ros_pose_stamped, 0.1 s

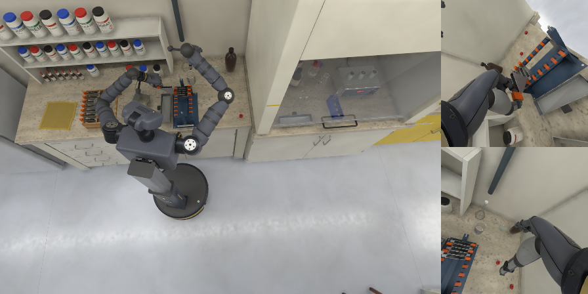R 599 -118 478, 0 0 -100, 100 0 0, 96, tips 15 -12 123, 21 106 124, 4 106 125, -13 107 122, -28 104 102. L 506 127 272, 23 7 -97, -26 97 1, 7, tips 16 -32 124, 16 -63 125, 6 -44 64, -10 -42 58, -22 -41 52. Base. Camera -382 -475 1690, 35 7 -93, 18 -98 -1
right_pose: {position: {x: 0.5992, y: -0.1183, z: 0.4784}, orientation: {x: 0.707, y: 0.707, z: 0.000, w: 0.000}}
right_gripper: {position: 0.0960}
right_thumb: {thumb_x: 0.0149, thumb_y: -0.0120, thumb_z: 0.1231}
right_index: {index_x: 0.0211, index_y: 0.1056, index_z: 0.1242}
right_middle: {middle_x: 0.0039, middle_y: 0.1063, middle_z: 0.1253}
right_ring: {ring_x: -0.0125, ring_y: 0.1067, ring_z: 0.1216}
right_little: {little_x: -0.0282, little_y: 0.1044, little_z: 0.1022}
left_pose: {position: {x: 0.5057, y: 0.1266, z: 0.2723}, orientation: {x: -0.129, y: 0.984, z: 0.020, w: 0.122}}
left_gripper: {position: 0.0072}
left_thumb: {thumb_x: 0.0158, thumb_y: -0.0316, thumb_z: 0.1245}
left_index: {index_x: 0.0157, index_y: -0.0635, index_z: 0.1254}
left_middle: {middle_x: 0.0061, middle_y: -0.0441, middle_z: 0.0645}
left_ring: {ring_x: -0.0097, ring_y: -0.0421, ring_z: 0.0576}
left_little: {little_x: -0.0216, little_y: -0.0414, little_z: 0.0520}
base: {forward: 0.0000, left: 0.0000, turn_left: 0.000}

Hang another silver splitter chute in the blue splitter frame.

right_pose: {position: {x: 0.5990, y: -0.1185, z: 0.4784}, orientation: {x: 0.707, y: 0.707, z: 0.000, w: 0.000}}
left_pose: {position: {x: 0.5058, y: 0.0720, z: 0.2781}, orientation: {x: -0.129, y: 0.984, z: 0.017, w: 0.122}}
left_gripper: {position: 0.0000}
left_thumb: {thumb_x: 0.0161, thumb_y: -0.0378, thumb_z: 0.1230}
left_index: {index_x: 0.0166, index_y: -0.0567, index_z: 0.1235}
left_middle: {middle_x: 0.0060, middle_y: -0.0441, middle_z: 0.0644}
left_ring: {ring_x: -0.0098, ring_y: -0.0414, ring_z: 0.0580}
left_little: {little_x: -0.0211, little_y: -0.0410, little_z: 0.0524}
